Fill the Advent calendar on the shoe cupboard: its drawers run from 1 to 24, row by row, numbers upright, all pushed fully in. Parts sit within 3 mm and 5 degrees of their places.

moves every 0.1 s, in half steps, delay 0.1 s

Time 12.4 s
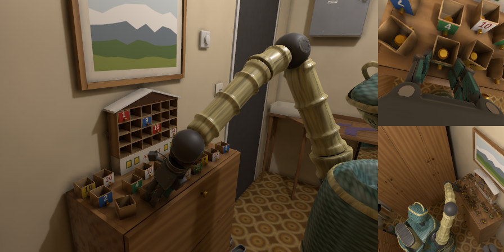C518 R472605406461587532562500578049e578495449

R499470502
R501444504
R503428516499500502500e535490528
R511432548501502503500e546490545
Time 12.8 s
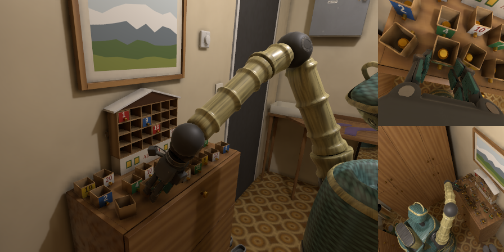C518 R472599407461587532562499578049e581494451

R520452580503504505500e554492552
R522474598504504506500e556494552
R522488604506504506500e551500557
R524498605506504506500e539516585
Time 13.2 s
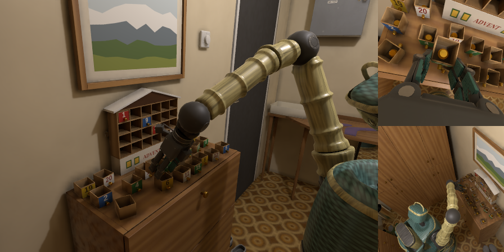C518 R476588422459585533564501577049e592492462

R525500607506506506500e539520587
R525502607504506506500e537528590
R524500605505504504500e540536595
R523500607507504504500e543536586
